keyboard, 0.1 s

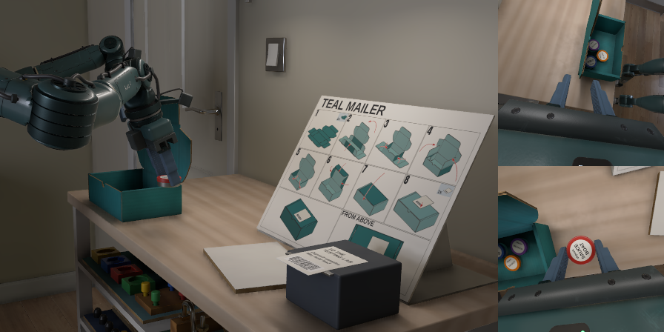R -156 246 1196, 29 94 19, 53 1 -85, 46. L -291 166 1551, 33 77 -54, -85 0 -53, 36. Base. Camera 1204, 0 18 98, 100 -1 0

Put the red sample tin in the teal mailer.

R> a14 w18 x3
